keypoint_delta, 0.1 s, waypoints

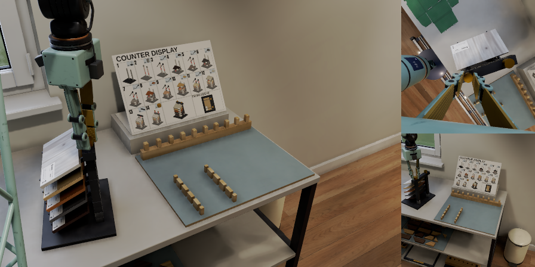R -278 507 793, -1 100 0, 19 0 98, 28. Base. Camera 809, 1 53 85, 100 -2 0

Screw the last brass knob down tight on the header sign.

R500499500485501521514501480 B500499500
